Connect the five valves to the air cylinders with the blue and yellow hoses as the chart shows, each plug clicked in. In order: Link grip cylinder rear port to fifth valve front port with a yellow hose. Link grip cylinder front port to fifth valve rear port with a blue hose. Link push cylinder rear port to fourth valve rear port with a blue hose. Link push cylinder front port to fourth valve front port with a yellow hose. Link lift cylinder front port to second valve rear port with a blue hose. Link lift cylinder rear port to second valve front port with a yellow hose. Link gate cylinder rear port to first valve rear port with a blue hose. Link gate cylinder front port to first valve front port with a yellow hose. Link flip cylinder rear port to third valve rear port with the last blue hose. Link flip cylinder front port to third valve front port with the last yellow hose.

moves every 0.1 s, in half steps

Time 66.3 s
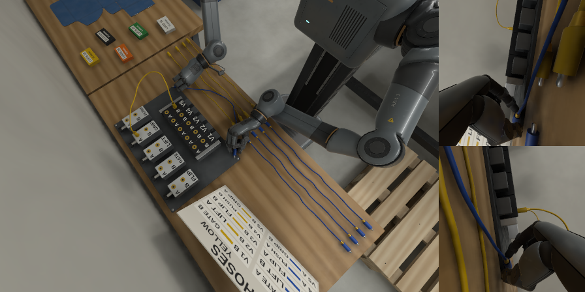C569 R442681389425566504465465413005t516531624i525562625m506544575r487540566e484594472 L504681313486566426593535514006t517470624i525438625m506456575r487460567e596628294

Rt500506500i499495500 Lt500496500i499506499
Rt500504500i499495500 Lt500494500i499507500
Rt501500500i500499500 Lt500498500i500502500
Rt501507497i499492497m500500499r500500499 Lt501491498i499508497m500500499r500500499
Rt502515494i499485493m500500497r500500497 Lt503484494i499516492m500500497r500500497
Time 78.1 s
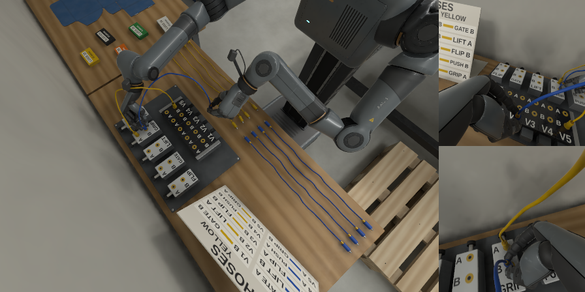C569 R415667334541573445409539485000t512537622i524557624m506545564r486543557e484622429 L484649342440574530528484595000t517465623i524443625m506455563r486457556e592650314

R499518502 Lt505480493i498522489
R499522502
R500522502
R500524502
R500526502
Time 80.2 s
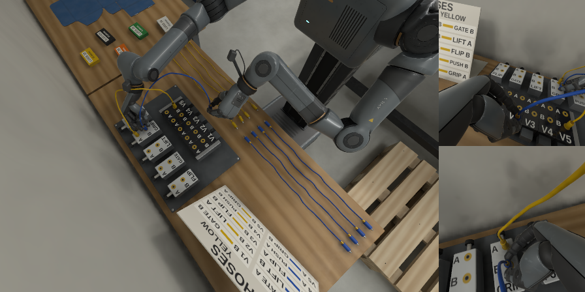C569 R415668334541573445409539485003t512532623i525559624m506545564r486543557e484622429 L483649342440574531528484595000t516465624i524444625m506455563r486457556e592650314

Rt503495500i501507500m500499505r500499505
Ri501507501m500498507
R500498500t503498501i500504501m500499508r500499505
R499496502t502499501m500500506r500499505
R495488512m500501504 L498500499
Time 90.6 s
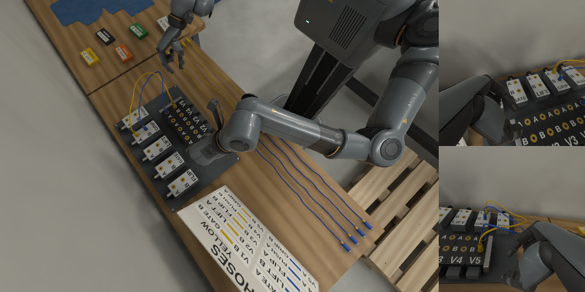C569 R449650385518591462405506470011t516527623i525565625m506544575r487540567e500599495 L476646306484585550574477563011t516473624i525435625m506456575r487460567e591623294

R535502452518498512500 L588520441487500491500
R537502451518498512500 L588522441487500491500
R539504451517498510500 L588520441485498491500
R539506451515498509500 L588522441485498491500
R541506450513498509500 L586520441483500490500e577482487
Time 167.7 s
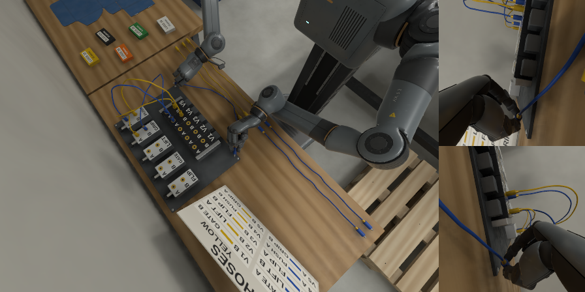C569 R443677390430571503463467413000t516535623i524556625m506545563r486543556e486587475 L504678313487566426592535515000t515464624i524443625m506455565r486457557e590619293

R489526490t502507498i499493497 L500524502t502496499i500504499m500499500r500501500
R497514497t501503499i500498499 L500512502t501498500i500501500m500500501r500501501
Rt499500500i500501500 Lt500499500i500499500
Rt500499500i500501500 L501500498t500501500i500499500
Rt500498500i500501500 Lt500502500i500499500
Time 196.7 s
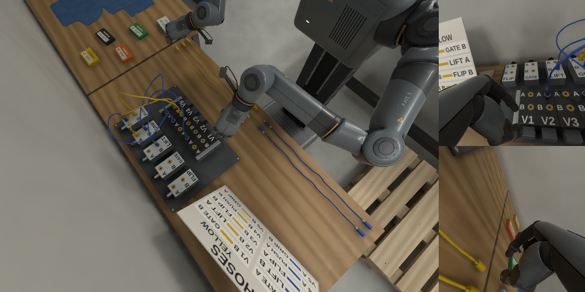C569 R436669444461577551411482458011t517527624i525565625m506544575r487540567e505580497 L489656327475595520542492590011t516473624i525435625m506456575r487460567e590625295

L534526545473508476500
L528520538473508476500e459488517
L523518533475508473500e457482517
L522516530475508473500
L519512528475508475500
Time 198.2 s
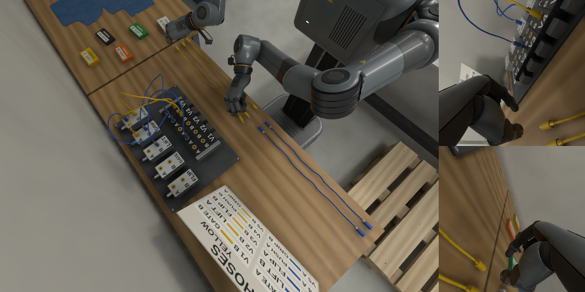C569 R436669444461577551411482458011t517527624i525565625m506544575r487540567e505581497 L509668346534581451565518574011t516473624i525435625m506456575r487460567e555597319

L509506510491504490500e483484529
L505504505494502493500e492490517
hold
hold
hold
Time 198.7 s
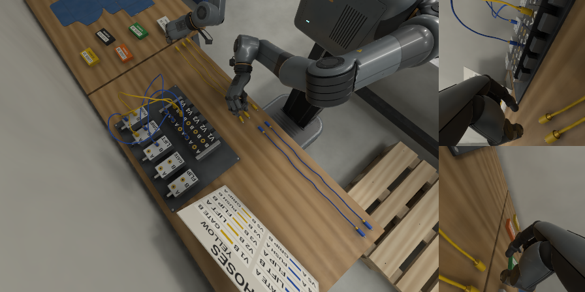C569 R436669444461577551411482458011t517527624i525565625m506544575r487540567e505580497 L510669347537576447567518572011t516473624i525435625m506456575r487460567e552594323

R502510500503500503500 L499510504498506499500e493496512
R501520498508500506500 L498520507493512496500e487492524
R501530498510500508500 L496528507490516492500e484490535
R503534497513500509500 L496532507488518493500e483486539
R504532499512500507500 L497532505488518495500e484490543
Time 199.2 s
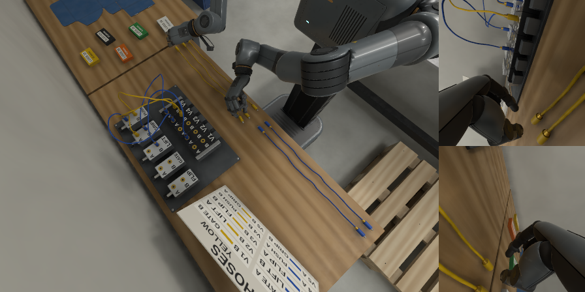C569 R436674444457571556412480457011t517527624i525565625m506544575r487540567e502590497 L509674348534570438575520563011t516473624i525435625m506456575r487460567e549592330

R503530497510500506500 L499530502491514496500e488496534
R501528498 L500528502495508497500
R502526500 L500528502
R502522500 L502524500
R500518500 L500516498
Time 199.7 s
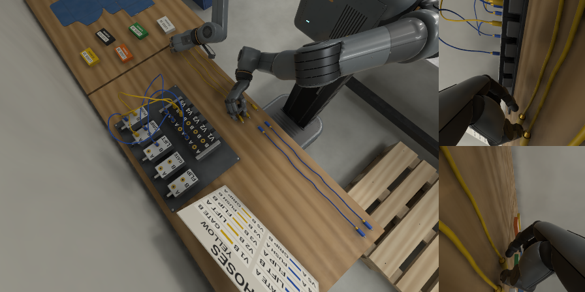C569 R437682444455567559413480456011t517527624i525565625m506544575r487540567e501599496 L509681348532567432579520557011t516473624i525435625m506456575r487460567e548594336

R500510500 L500510500
hold
Lt501500500
Rt502499500
Rt502503500i500499501 Lt501497500i500504500
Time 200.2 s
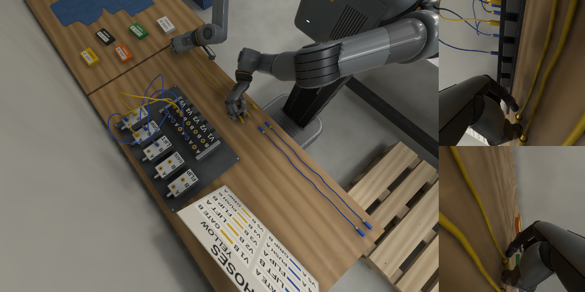C569 R437682443455567559413480456010t515528624i525565625m506544575r487540567e501600496 L509682348532567433579520557010t516472624i525435625m506456575r487460567e548595336

Rt502505500i500497500 Lt501495500i499506500
Ri500496500 Lt501495500
Rt501505500i499494500 Lt501495500i500506500
Rt501505500 Lt500495500i499507499
Rt501505500i500494500 Li499508499
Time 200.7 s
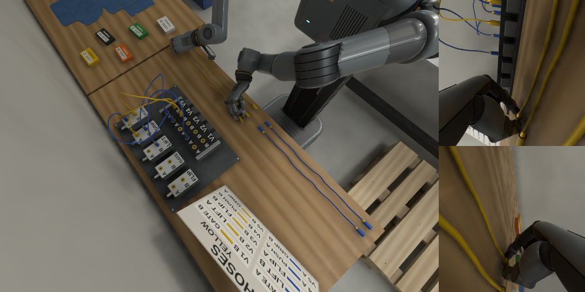C569 R437682443455567559413480456002t516534624i525561626m506544575r487540567e501600496 L509682348531567433579521557001t517466624i525441626m506456575r487460567e548595336

Rt500505500i499492499 L502502500t500499500i499504499
Rt500503500i499492499 Lt501495498i499507497m500500499r500500499
Rt501502499i500494498 Lt502491497i499511496m500500497r500500497
Rt501506497i499491496m500500498r500500498 Lt502489496i499512495
Rt502511496i499487495m500500497r500500497 Lm500500497r500500497
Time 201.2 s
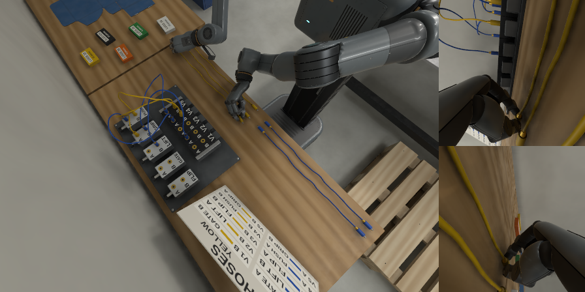C569 R437682443454567559413479456000t516536623i525559625m506544574r487540566e501600496 L509682348531567432579521557000t516465623i524443625m506456572r487460564e548595336

Li499512495m500500497r500500497
R500502502m500500497r500500497 L500498500m500500497r500500497
R500484502m500500497r500500497 L500482500i499512496m500500497r500500497
R502462501500500500500m500500497 L500460498t503491498i499510497m500500497r500500497
R506440490500496502500t503508497i499490496m500500497r500500497 L500440492500504500500t502494499i499507498m500500497
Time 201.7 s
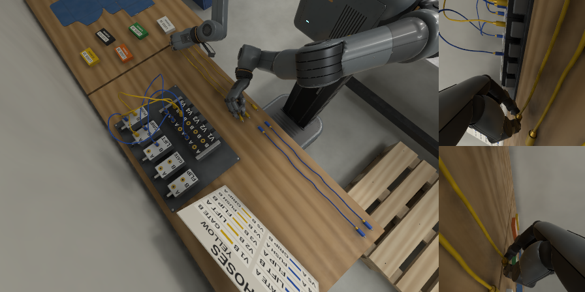C569 R437677443454567558413479455000t516537623i524558625m506544569r487540561e501597496 L509677348531567433580520557000t516465623i524444625m506456568r487460560e548593334

R513432478499490502500t502505499i499494498m500500497 L501432481499508502500t502495499i499506498m500500497r500499498e512442474
R524444457497478503500t502504499i499495498m500500497r500501498 L501446463500514506500m500500499r500499500e518440466
R534466438495468503500 L499466449498520507500
R538484431493464504500r500501500 L497482441498522507500m500500501
R540492428493464504500t502507498i499494498 L497492439498522509500
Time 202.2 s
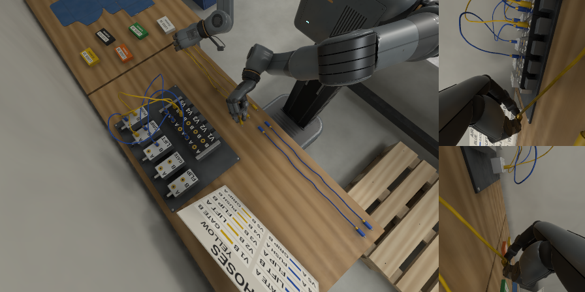C569 R444667429440568542427474437000t516535623i524558625m506544566r487541559e503587497 L508666336517567428586525544000t516466624i524444625m506456567r487459559e553579325

R538498431493464504500t502508498i499493498r500501500 L499496438498524509500
R538500431493464504500t502509497i499492497m500501499r500501499 L499498440498524509500m500500501r500500501
R536502429493464504500t502510497i499491496m500501498r500501498 L499500440498524509500e528470470
R531504426493464504500i499489496 L497504439498524509500t502494499e527470475
R519510419493464504500t503510497r500500498 L495510439498524507500e529490466
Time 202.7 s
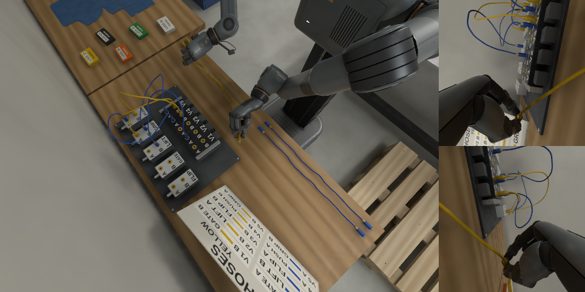C569 R453667408427567516453468418000t516536623i524558625m506545564r486543558e502593497 L507666320495567426592533523000t516466624i524444625m506456568r487459560e561570316

R501516415495468503500m500500499 L493518446498520507500e534516448
R474526422497478503500e477562475 L489530464499512504500e525542452
R451534436 L487542483500506502500e512558466
R449540455 L488546495i499505498e503562479
R460544471 L494542500e502558485
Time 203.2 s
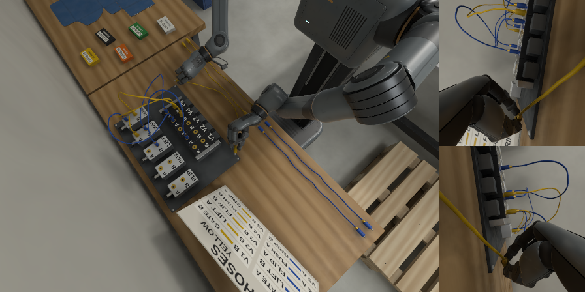C569 R445675391425566505464465413000t516536623i524558625m506545564r486542556e497609490 L504676313488566426593535515000t516466624i524443625m506456568r487458560e566581306

R477536483 L498532500e508548483
R490526492t502508498i499492497 L500522500t502496499i500504499e507534488
R497514497t501503499i500497499 L502512500t501499500i500502500
Rt500499500i500501500 Lt500501500i500499500
Rt500499500i500501500 L500500500t499502500
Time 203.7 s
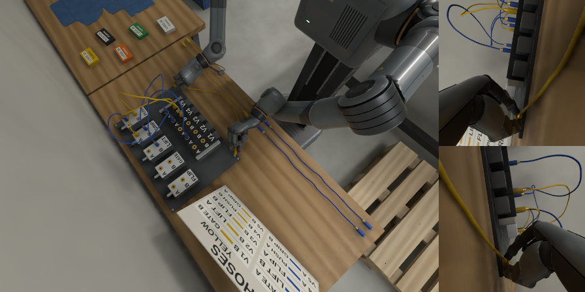C569 R442680389425566505464465413000t516535623i525559625m506545564r486542556e496615487 L504680314487566426593535515001t516467624i524442626m506456568r487458560e567589304

Rt500498500i500502500 Lt500502500i500498500
Rt500498500i500502500 Lt500502500i500498500
Rt501495500i501505500m500500502r500499502 Lt500505500i500494500m500500501r500500501
Rt501495500m500499506r500499505 Lm500500504r500501504
Ri500503500m500500506r500499505 Lt501503499m500500505r500501505
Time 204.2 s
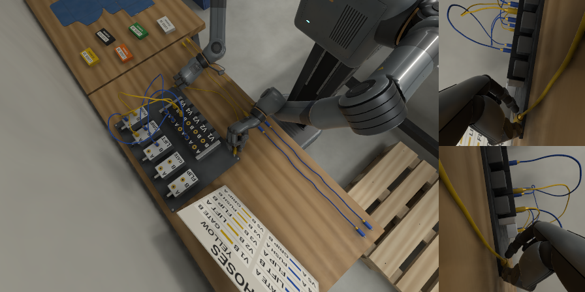C569 R442680389425566505464465413007t516530623i525564625m506544567r487541560e496615487 L504680313487566426593535515009t516472624i525437625m506456570r487459562e567589304

Rm500500506r500499506 Lt501500500m500500505
Rm500500506r500499505 Lm500500504r500500503
Rr500499505 Li500500499
hold
hold
Rm500500501
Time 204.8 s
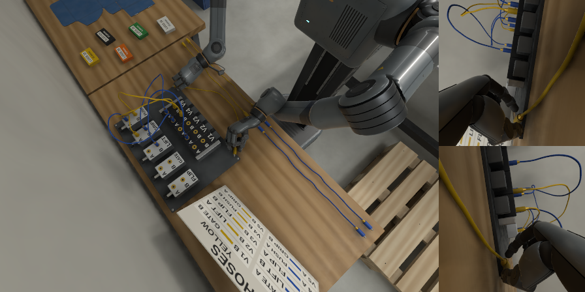C569 R442680389425566505464465413009t516529623i525564625m506544575r487540567e496615487 L504680313487566426593535515009t517471624i525436625m506456575r487459566e567589304

hold
hold
R500502502500496500500 L502504500498504500500e505508495
R499506502500494500500 L502506500496508501500e510512489
R499506502500494500500 L504506499496508501500
R498504500500494498500 L504504499496506501500e510512489
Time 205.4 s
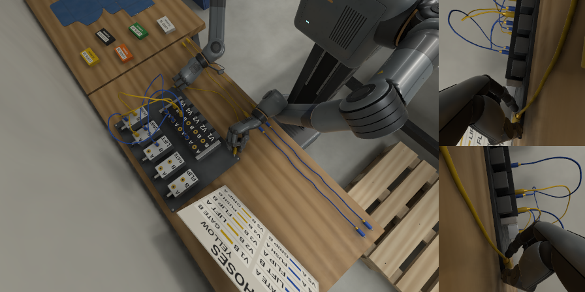C569 R442681389425566502468465412009t516529623i525564625m506544575r487540567e496614488 L504681313483564425593535510009t517471624i525436625m506456575r487459566e568590303

L502502500
hold
hold
Rt500502500i499496499 Lt500495499i500501500
Rt500504500i499494499 Lt500493499i500504500
Rt500504500i499494500
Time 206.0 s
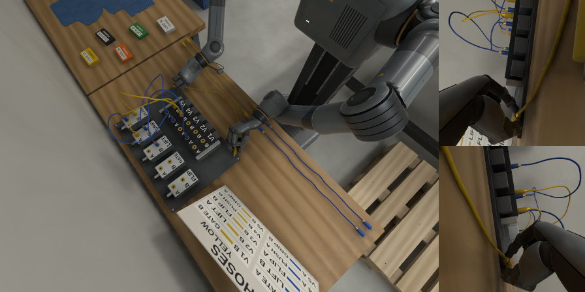C569 R442681389425566501468465412005t517531623i525561625m506544575r487540567e496614488 L504681313483564425593536509003t517467623i525438625m506456575r487459566e569592302

Rt500504500 Lt500496500i500504500
Rt500504500i499495500 Lt500497500i500504500
Rt500504500i499493499 Li500503499
Rt501502499i500494498 Lt501490496i499511496m500500498r500500498
Rt502510497i499487495m500500498r500500498 Lt503483493i499517492m500500497r500500497
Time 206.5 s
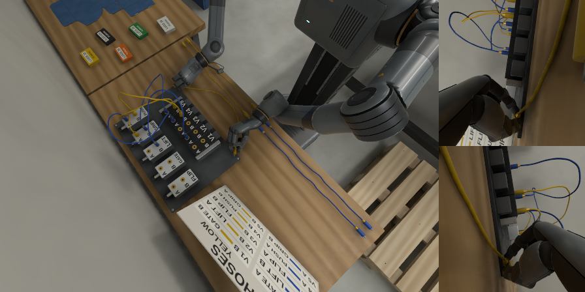C569 R442681389425566501468465412001t516534624i525559626m506544575r487540567e496614488 L505681313483564425593536509000t516464623i525441624m506456574r487459565e569592302

Rt502517493i498480491m500500497r500500497 Lt503481492i499518492
Rt502520492i498479490 Li499519492m500500497r500500497
R500500502t503520493i498478490m500500497r500500497 L500498500m500500497r500500497
R505484505500500500500t505518494m500500497r500500497 L500484500t505483494m500500497e515500486
R510466508t506515495i499481492m500500497 L500468498502500500500m500500497r500500497e527494477
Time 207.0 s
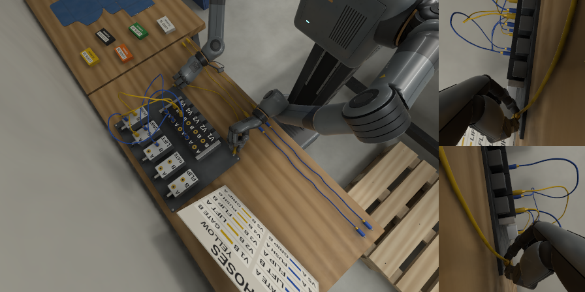C569 R442679390425566501468465412000t514536623i524557625m506544570r487540562e497613489 L504679313483564425593535509000t514463622i525442624m506456569r487459561e570592301

R520454515493506496500t506509498i499488496m500500497r500500497 L503456497509496504500e531488478
R533454525487512489500t505508498i499491496m500500497 L508454498517492508500t506482494m500500497r500499497e531478478
R539464533483514482500t505509498i499489496m500500497r500500497 L510460498521488511500e530476480
R538472536478516479500t504512496i499487495m500500497 L508466498526486512500e535484477
R526482530476520479500t504514495i499485494m500500497r500501498 L502472501528486513500m500500497r500499498e531492482
